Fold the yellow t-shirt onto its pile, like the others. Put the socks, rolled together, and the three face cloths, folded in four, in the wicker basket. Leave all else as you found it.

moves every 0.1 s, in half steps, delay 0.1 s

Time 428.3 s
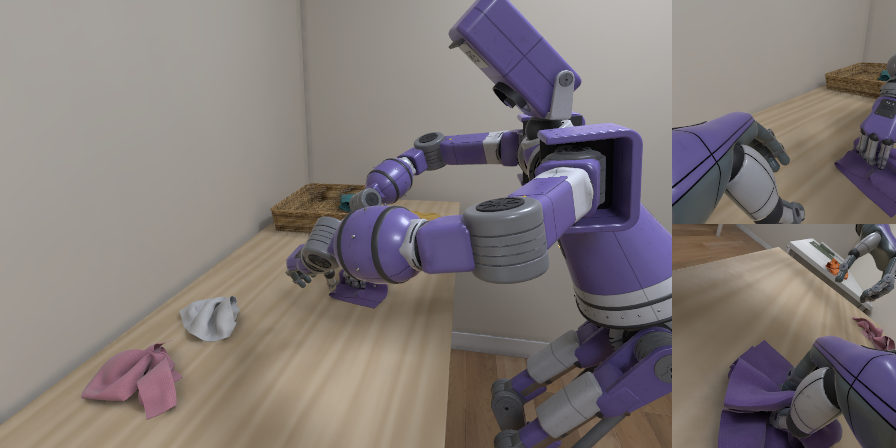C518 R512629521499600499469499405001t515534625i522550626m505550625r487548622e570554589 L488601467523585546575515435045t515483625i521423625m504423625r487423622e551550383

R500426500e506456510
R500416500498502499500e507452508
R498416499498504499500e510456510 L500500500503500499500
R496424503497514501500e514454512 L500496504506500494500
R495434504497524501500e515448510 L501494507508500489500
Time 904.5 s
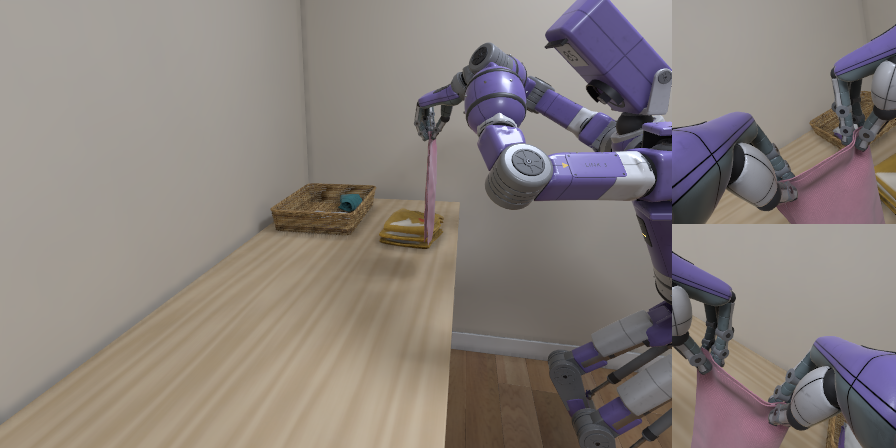C518 R563534561476594477403477507000t516536626i524549625m506551627r487547622e653516618 L556534535491594533586524455000t515464625i519449626m505452626r488453622e580545452

B520467499
R498500499 B521464499
B522463499
B523462499
B524461499
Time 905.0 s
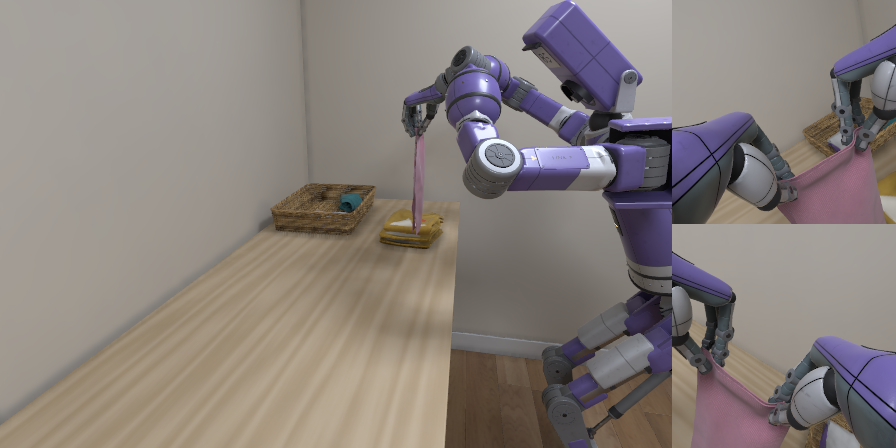C518 R558534581476594477403477508000t516536626i524549625m506551627r487547622e649516638 L551534556491594533586524455000t515464625i519449626m505452626r488453622e574545473

B525459499
B525459499
L500500500 B525459499
B525459498
B524459498
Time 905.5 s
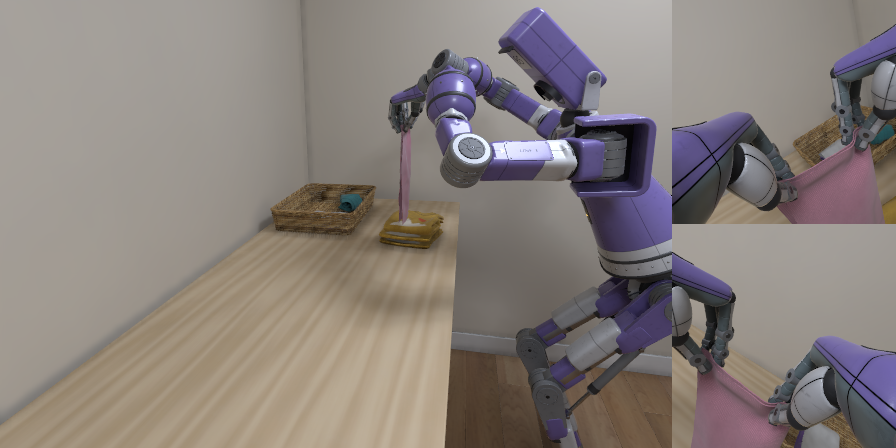C518 R552534606475594477403477508000t516536626i524549625m506551627r487547622e643516662 L545534581491594533586524454000t515464625i519449626m505452626r488453622e568545497

B524461499
B524461499
B522463499
B522463499
B521465499
